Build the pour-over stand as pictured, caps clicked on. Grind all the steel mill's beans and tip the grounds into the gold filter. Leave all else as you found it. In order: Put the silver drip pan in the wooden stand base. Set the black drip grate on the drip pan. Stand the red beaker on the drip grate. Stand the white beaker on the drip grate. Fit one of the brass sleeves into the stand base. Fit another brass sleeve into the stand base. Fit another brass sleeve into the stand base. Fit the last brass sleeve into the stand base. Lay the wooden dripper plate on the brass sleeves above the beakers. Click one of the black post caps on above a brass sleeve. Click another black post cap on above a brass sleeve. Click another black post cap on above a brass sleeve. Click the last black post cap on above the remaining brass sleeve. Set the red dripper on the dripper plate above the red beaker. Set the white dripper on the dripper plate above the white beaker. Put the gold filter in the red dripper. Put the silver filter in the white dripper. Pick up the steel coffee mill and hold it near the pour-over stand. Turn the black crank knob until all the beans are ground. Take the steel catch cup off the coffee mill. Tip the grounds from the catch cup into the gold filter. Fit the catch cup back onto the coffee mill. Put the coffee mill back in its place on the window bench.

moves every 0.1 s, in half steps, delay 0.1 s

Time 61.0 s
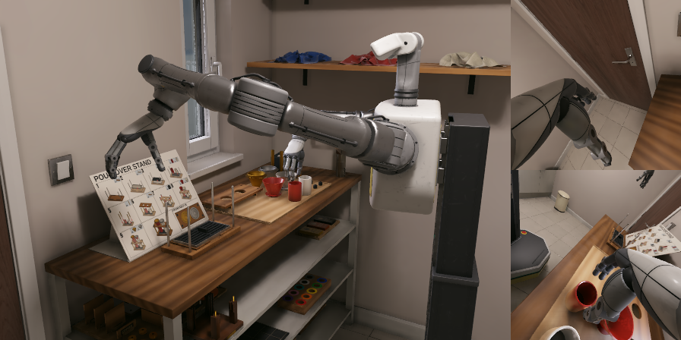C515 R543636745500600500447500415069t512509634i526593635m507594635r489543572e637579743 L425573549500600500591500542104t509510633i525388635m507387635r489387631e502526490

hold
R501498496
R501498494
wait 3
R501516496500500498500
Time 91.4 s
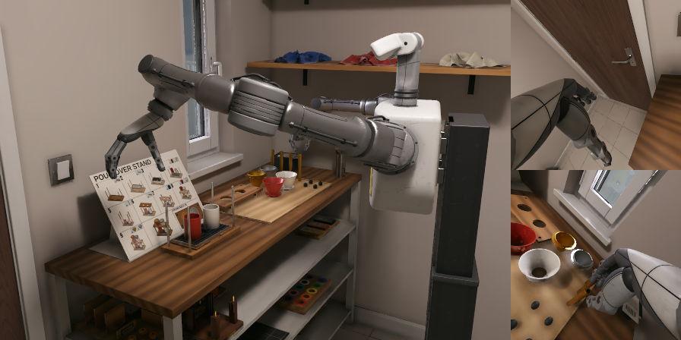C515 R555623812500600500405501530026t515530634i526572635m507572635r489544571e640567744 L425573549500600500591500542104t509510633i525388635m507387635r489387631e502526490

hold
hold
R500512498
R498526498502500502500
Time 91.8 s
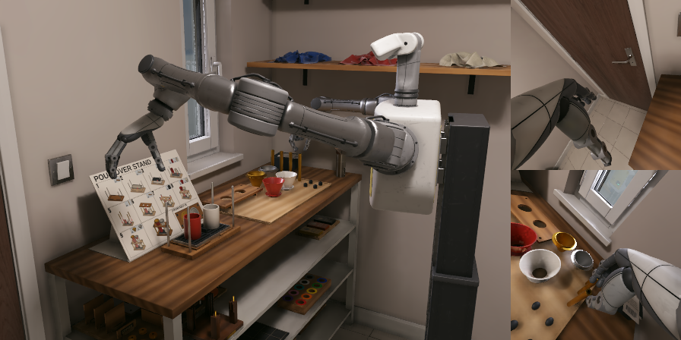C515 R555623812500600500405500530026t515530634i526572635m507572635r489544571e640567744 L425573549500600500591500542104t509510633i525388635m507387635r489387631e502526490

R499534496e494520501
R499532496e492518501
R501522496e492516501
R500512498e492512501
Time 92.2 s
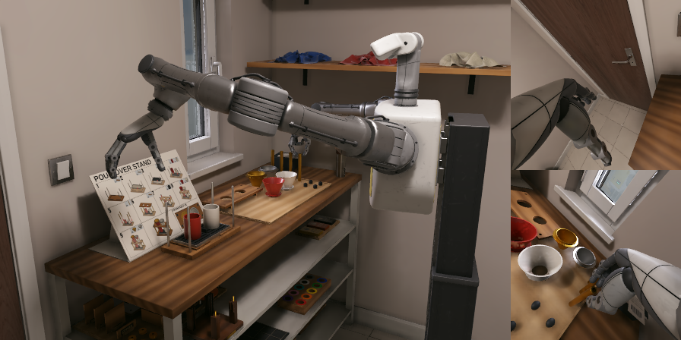C515 R555631812500600500405500530026t515530634i526572635m507572635r489544571e640570743 L425573549500600500591500542104t509510633i525388635m507387635r489387631e502526490

hold
hold
hold
Rt501504500i500497500m500497500
Rt501506500i500495500m500495500
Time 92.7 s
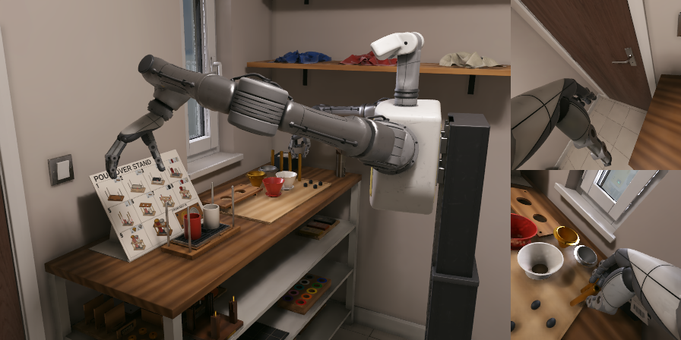C515 R554632812499600500405499530025t515530634i526572635m507571635r489544571e640571743 L425573549500600500591500542104t509510633i525388635m507387635r489387631e502526490

Ri500495500
Rt501505500i500495500m500495500
Rt501504500i500495500m500495500
Rt501504500i500495500m500495500
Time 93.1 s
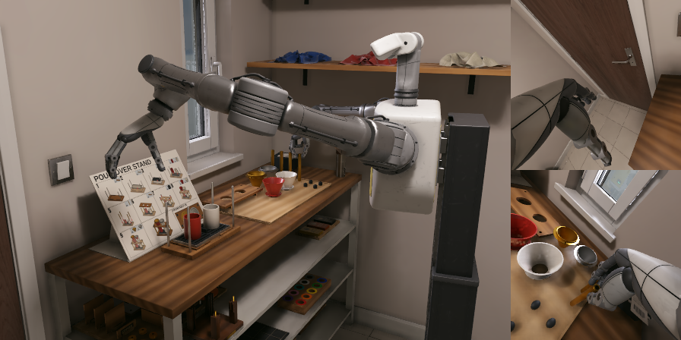C515 R554632812499600500405499530012t516537634i526565636m507565635r489544571e640571743 L425573549500600500591500542104t509510633i525388635m507387635r489387631e502526490

Rt501504500i500494500m500495500
Rt500501500i500498500m500499500
Rt501507498i499498499m500498499r500500499
R503498496t501513496i499496498m500496498r500500497
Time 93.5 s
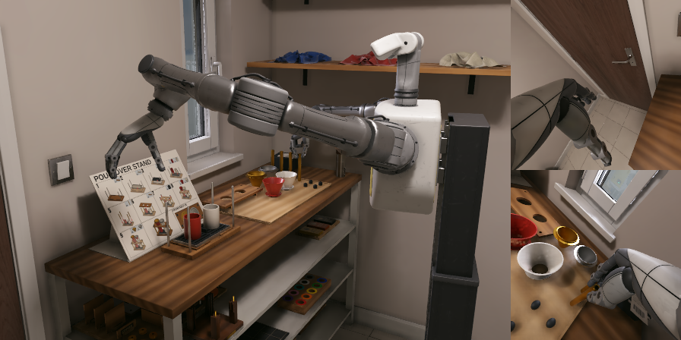C515 R554632812500600500405499530008t516538635i526562636m507562636r489544571e640571743 L425573549500600500591500542104t509510633i525388635m507387635r489387631e502526490

Rt502516494i498494497m499493496r500500497
Rt501514495i498493497r500500497
Rt501514495i498492497m500492496r500500497
Rt501514495i499491497m500493497r500500497
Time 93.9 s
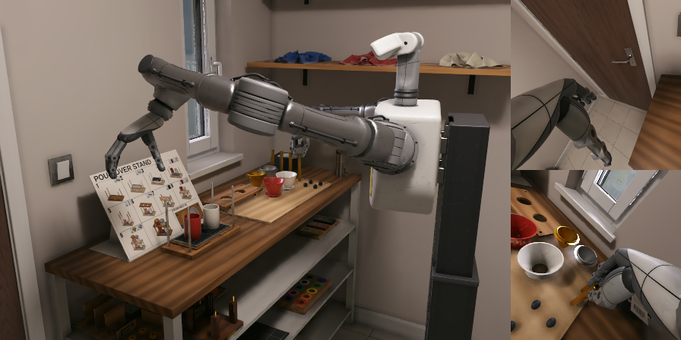C515 R555632812500600500405499530006t517540634i525562635m506562635r489544567e640571743 L425573549500600500591500542104t509510633i525388635m507387635r489387631e502526490

Rt501514495r500500497
Rt501514495r500501497
Rt501514495r500501497
R501492496t501514495r500501497
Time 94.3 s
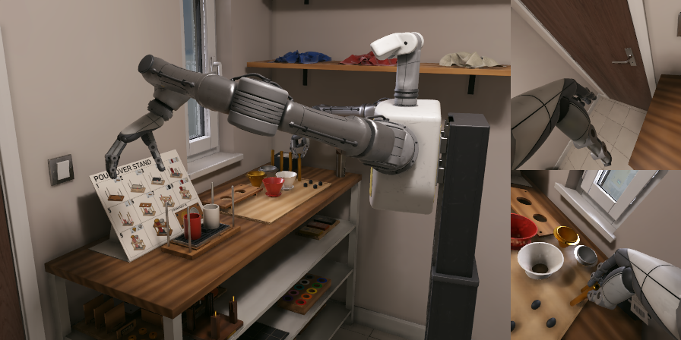C515 R555632812500600500405499530005t517540634i526561635m506562635r489544563e640571743 L425573549500600500591500542104t509510633i525388635m507387635r489387631e502526490

R501488496t501514496r500501498
R503478496t501514496
R503470496500498500500t501514495r499502499
R499460494t501514495i498493498
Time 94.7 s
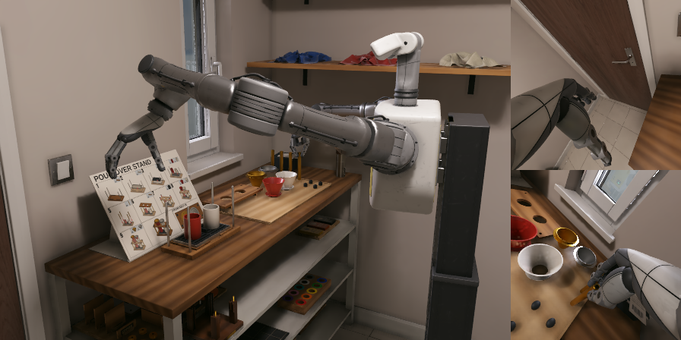C515 R555628812500600500404500529005t517540634i526561635m506562635r489546561e640569744 L425573549500600500591500542104t509510633i525388635m507387635r489387631e502526490

R494454489500500500500t501514495
R490448478t501514495
R482446466t500514495i498492497
R470448450t500514495
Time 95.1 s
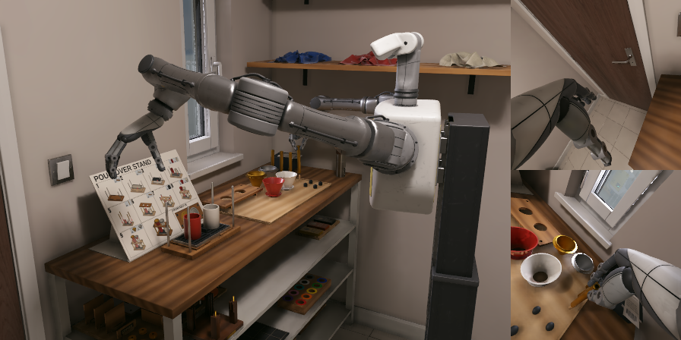C515 R553620809500600500404500530005t517540634i526561636m506562635r488547560e641565744 L425573549500600500591500542104t509510633i525388635m507387635r489387631e502526490

R461452436t500514495
R453458423t500514495
R446462413t500514495
R443466409t500514495
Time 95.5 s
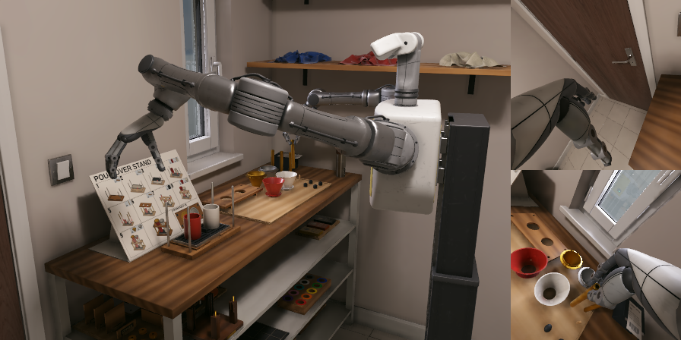C515 R542610793500600501404500530005t517540634i526561635m506562635r488547560e643556743 L425573549500600500591500542104t509510633i525388635m507387635r489387631e502526490

R441470406t500514495
R441470406t500514495
R441474408t500514495
R439476406t500514495
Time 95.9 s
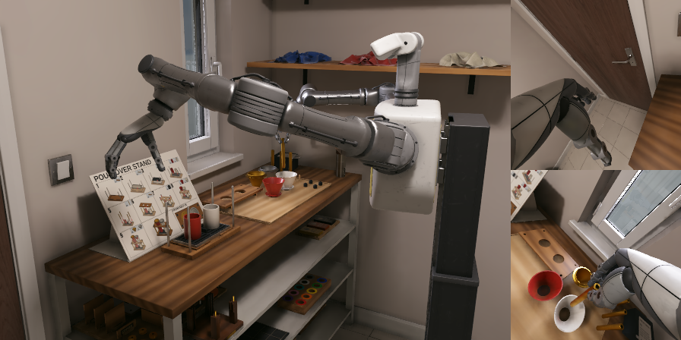C515 R531605777500600501404500530005t517540634i526561635m506562635r488547560e641555743 L425573549500600500591500542104t509510633i525388635m507387635r489387631e502526490

R439478406t500514495
R439478406t500514495
R439478406t500514495
R439478406t500514495
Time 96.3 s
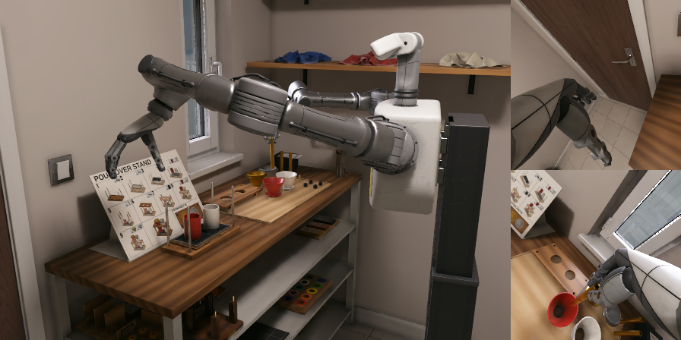C515 R516601755500600500404500530005t517540634i526561635m506562635r488547560e629564745 L425573549500600500591500542104t509510633i525388635m507387635r489387631e502526490

R439480406t500514495
R439480406t500514495
R439480406t500514495
R439480406t500514495
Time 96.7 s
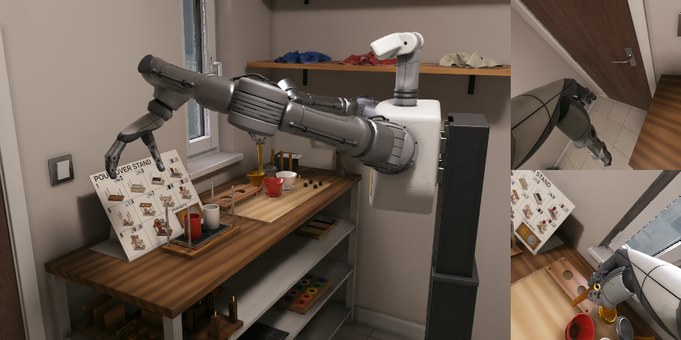C515 R503597735500600500405500530005t517540634i526561635m506562635r488547560e612570745 L425573549500600500591500542104t509510633i525388635m507387635r489387631e502526490

R440482404t499514495
R439482406t499514495
R441482406t499514495
R441482406t499514495
